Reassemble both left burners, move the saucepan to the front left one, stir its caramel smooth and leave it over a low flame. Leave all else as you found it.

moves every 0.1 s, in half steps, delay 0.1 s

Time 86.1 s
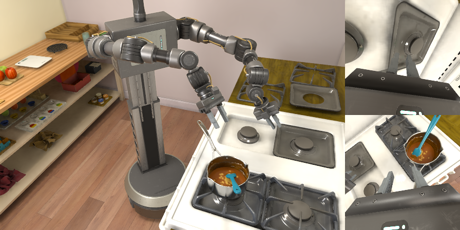C537 R546684473543577453426500433050e458618521 L621723513555581478574441469020e591654587

L505484580518524486500e544476559
L507480593522528485500e544458562
L506482597525530485500e541442559
L506484600525530485500e535434559
L503486600525530485500e528428555
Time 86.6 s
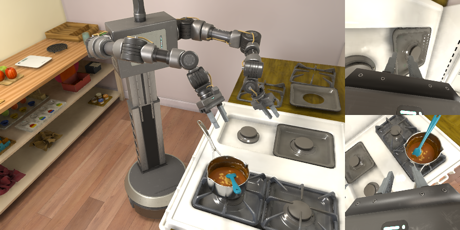C537 R547684473543577452426500433050e458618521 L622719531559578478560440447030e599647600

L503486600525530485500e524434554
L504488602526530486500e521446557
L503490603526530486500e521466566
L502494602525530485500e521486568
L500496600525530485500e520498573
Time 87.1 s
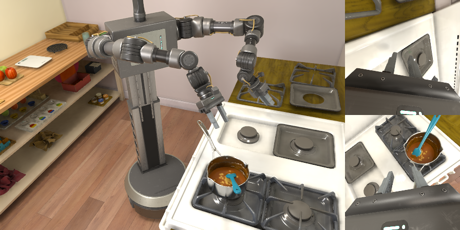C537 R546684473543577453426500433050e458618521 L623717552563575478539446425030e605633614

L501496599525530485500e518498579
L499498599525530485500
L499498599523530483500
L496504602525532485500
L497504601525530485500
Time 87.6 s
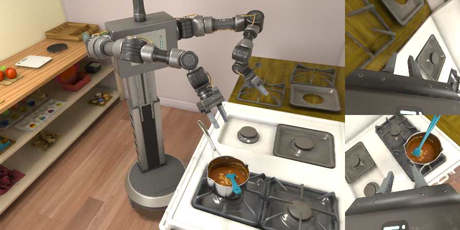C537 R546684473543577453426500433050e458618521 L623716578567571476508461408030e610634633

L494508601525530485500
L494508598523530483500
L494510587521526486500
L493510575516522488500
L493510567515520489500
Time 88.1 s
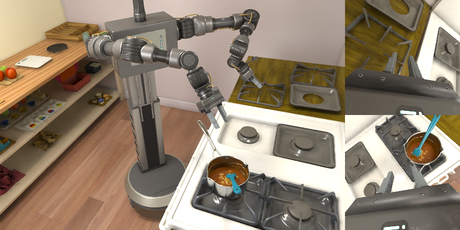C537 R546684473543577453426500433050e458618521 L621717602569567473481480404030e609641662

L494506563514520491500
L495504558514518491500e416536662
L497502557514518491500e405548649
L495502550511518491500e401554623
L496502540510516493500e405564600
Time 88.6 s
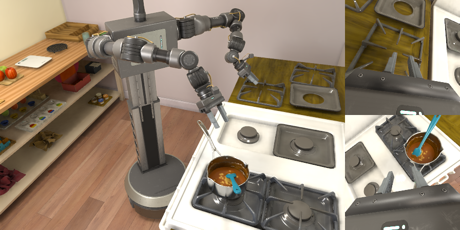C537 R546684473543577453426500433050e458618521 L621719615570565471468493406030e593649698

L497500524e433550561
L499498510503506497500e462532530
hold
hold
hold
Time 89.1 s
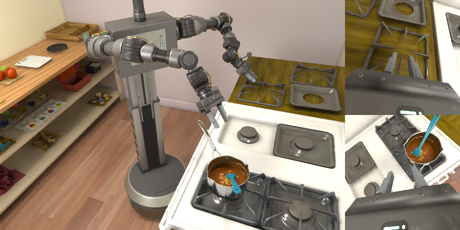C537 R546684473543577452426500433050e458618521 L620720623570564469459500409030e580659712

hold
L499500501
hold
L500502500
L503512497
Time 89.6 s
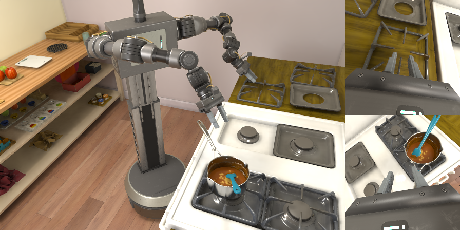C537 R546684473543577452426500433050e458618521 L620720623570564469459500409030e579659712

L506526497
L511538497e461576507
L513546498e424630506
L508548497e402656497
L501548496e395652485
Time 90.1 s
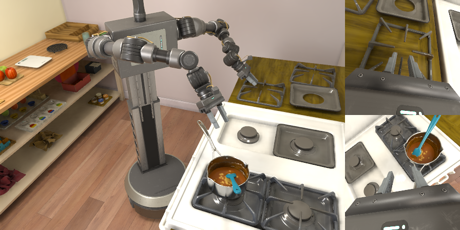C537 R546684473543577453426500433050e458618521 L622726622570564469459501409030e572672713

L498540496e414612478
L497532497e431582477
L499518499e460546485
Le481520494
hold
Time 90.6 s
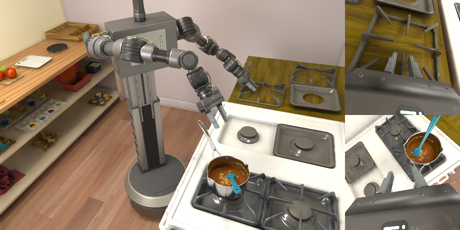C537 R546684473543577452426500433050e458618521 L622735622570564469459500409030e553698709

L500500500500500500470
hold
hold
L500498500
hold
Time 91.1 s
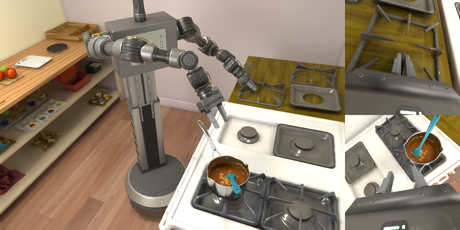C537 R546684473543577452426500433050e458618521 L622736622570564469459500409008e553699709

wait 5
L497496500
hold
hold
hold
L497476500
L499452501
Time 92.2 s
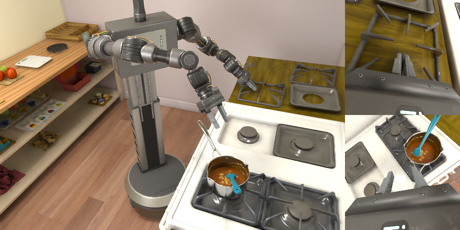C537 R547684473543577452426500433050e458618521 L622736622570564469459500409007e553699709

L501414501
L501390493
L502400459e664314439
L508430420e662348377
L518458392e647372328
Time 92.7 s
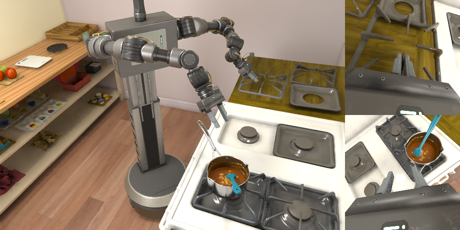C537 R547683473543577452426500433050e458618521 L622719619569566470460500408007e582664708

L523474377
L520488372498500496500e592416294
L516490373e558456312
L512494375e533478337
L514492378
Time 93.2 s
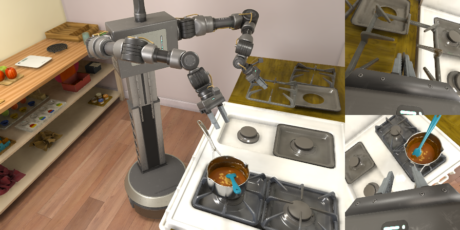C537 R547684472543577453426500433050e458618521 L628716590569566471461500408007e609640663

L517492380
L519492379497500494500
L520494377
L522494376e485494389
L520496380e481496393
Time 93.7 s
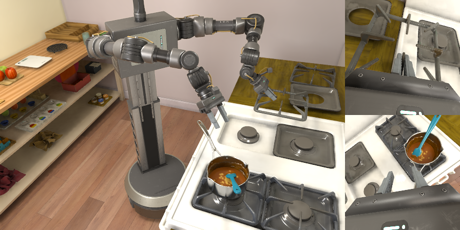C537 R547684473543577452426500433050e458618521 L633717561569566470460500408007e610638633

L520492377497498494500e474504395
L520492380e472506398
L520494380e465508400
L522498382e459510400
L522496379
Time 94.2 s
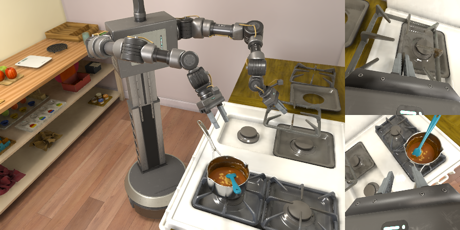C537 R547684473543577453426500433050e458618521 L638718532570566471461500408007e603639608

L520494383
L519492387497498494500
L516492409
L513490433
L510488466
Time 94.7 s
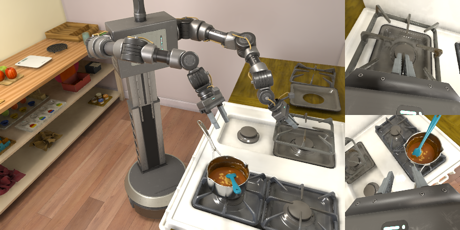C537 R547684472543577453426500433050e458618521 L642720506569566471462500408007e589645584

L507486487
hold
hold
hold
L500492500498500493500
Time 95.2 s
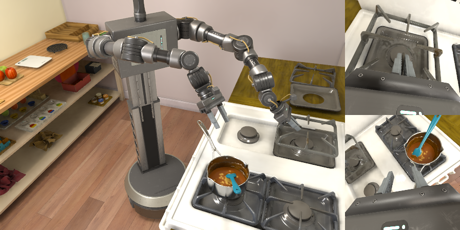C537 R547684473543577453426500433050e458618521 L643719503570565471462500408007e585647580

hold
hold
hold
hold
hold
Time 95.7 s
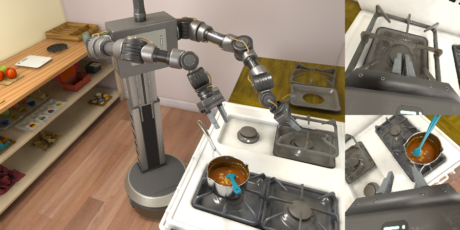C537 R547684472543577453426500433050e458618521 L644719503571564471462500408007e585647580

L497490503
hold
hold
hold
L496510502
L494528500
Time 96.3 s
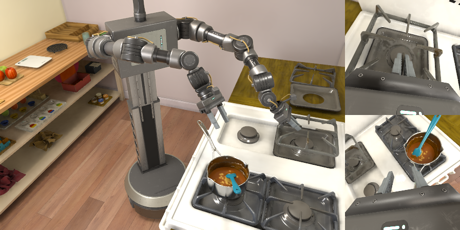C537 R547684472543577453426500433050e458618521 L644719503571564471462500408007e585647580

L493550502
L493556502499500499500
L494548503
L494530500
L496514502
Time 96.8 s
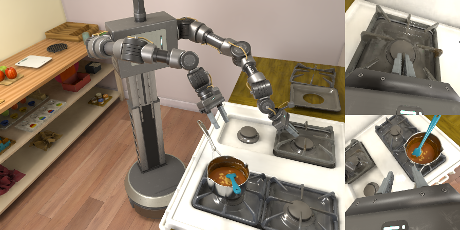C537 R547684472543577453426500433050e458618521 L643731503571565471462500408007e583655578

L497512500500500500517
L497508503
hold
L496498502
hold
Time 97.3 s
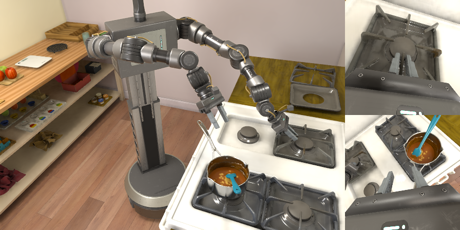C537 R546684473543577453426500433050e458618521 L643734503570565471462500408023e581658577

hold
hold
hold
hold
hold
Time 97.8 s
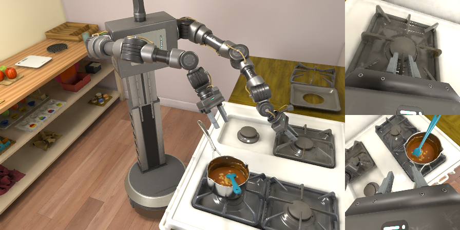C537 R546684473543577453426500433050e458618521 L643734503571565471462500408024e581658578

hold
L500502500
L500504497
hold
L499500499
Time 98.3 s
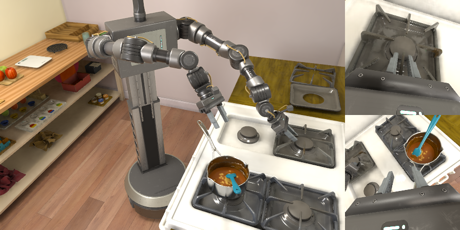C537 R546684473543577452426500433050e458618521 L643734503570565471462500408024e581658577

hold
hold
R488500510 L501478501
R473502521 L501456501500498500500
R448502536 L502422507499496501500
R430504550 L501406520496494502495
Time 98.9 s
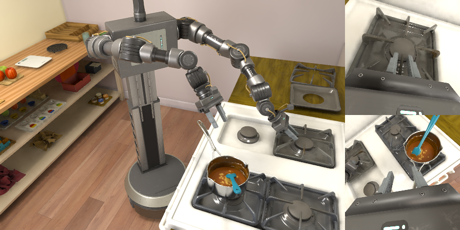C537 R545684474543577452426500433050e455617519 L643731503571564471462500407024e582656578

R419502556 L511412548489486506500e556428551
R423504557 L516438574482478511500
R438502547 L524466592477470514500
R462504533 L525484597475468515500
R481504518 L527494598475468515500
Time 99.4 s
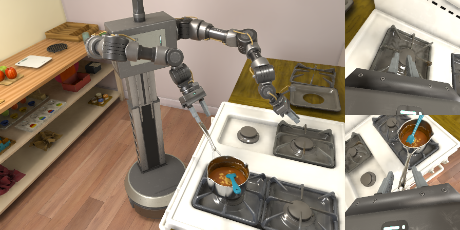C537 R529685485544576452426500433050e441611511 L644715513571565473472490404019e594642591

L525494594475470515500
L524494595474470514500
L522494594474468514500
L523496597475468515500
L521498595475468515500
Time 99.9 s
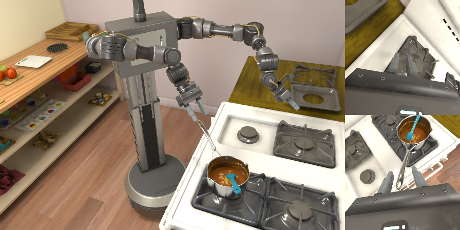C537 R525685488543577453426500433050e439610511 L651712538569569477502466406019e605642612

L523504597475470515500e520498591
L522506594475470515500
L524508595475470515500
L522510594475468515500
L522514594475470515500
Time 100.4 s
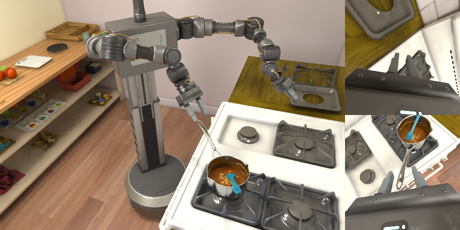C537 R525685488543577453426500433050e439610511 L656713560566572479530449419019e610642634

L522516594477470514500
L522518594475470512500
L521522595474468514500
L521522593474470514500
L521520593475470515500
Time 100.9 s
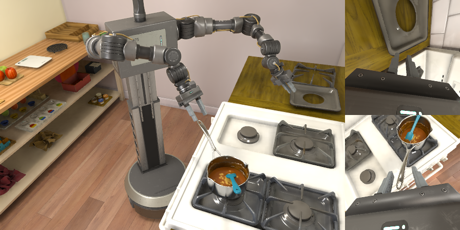C537 R525685488543577453426500433050e439610511 L662717583562576480555440442019e610644655

L521520590477472514500
L519520586477472514500
L516516566482478511500
L509510546488484508500
R499500499 L504506522
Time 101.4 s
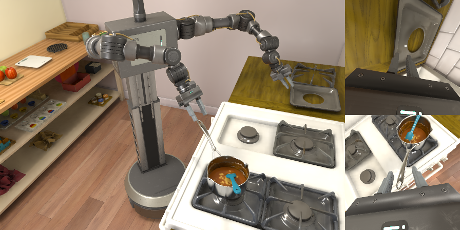C537 R525685488543577453426500433050e439610511 L667722603559578479572438469019e606644673

hold
L500500500500500500500
hold
hold
hold
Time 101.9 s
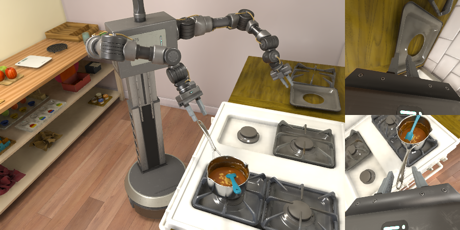C537 R525685488543577453426500433050e439610511 L667723606558579479574438473019e605644675

L504512498
L510530495
L518552492
L522562491
L524558492
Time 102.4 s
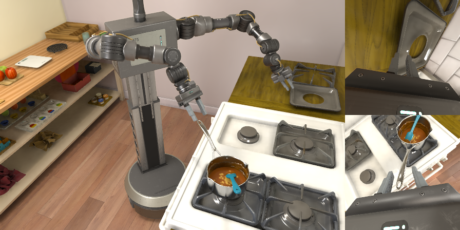C537 R525685488543577452426500433050e439610511 L670729606558579479574438473019e606645672

L520546493
L515530495
L511520497
L508508497
hold
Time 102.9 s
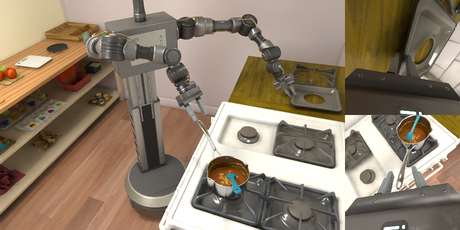C537 R525685488543577453426500433050e439610511 L674738604558579479574438473019e608649665

hold
L497500500500500500481
hold
hold
hold
L500500500
